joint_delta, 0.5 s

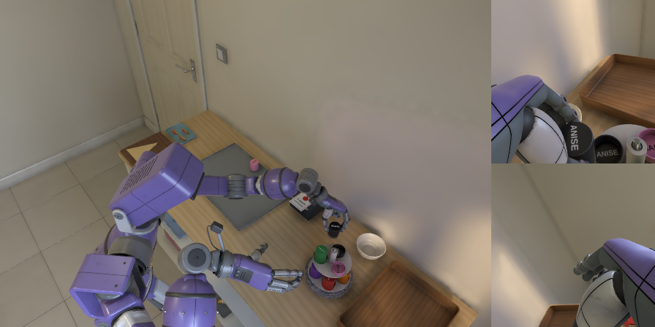R joints 110 52 -47 136 -126 97 -48, 469 -122 517, 60 63 -49, 74 -67 4, 96, tips 15 -12 123, 21 106 124, 4 106 125, -13 107 122. L joints 75 28 -26 74 41 -76 32, 672 212 218, 6 -33 -94, -99 -17 0, 36, tips 15 -19 124, 23 -69 126, 6 -70 125, -11 -43 56. Torso joints 477. Base. Camera 444 -614 1324, -8 72 -69, 100 10 -2

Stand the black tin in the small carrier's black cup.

R499501501500501499499500 L555460488407520521432485t501486498i499507499m500506498r500500500 B500500500
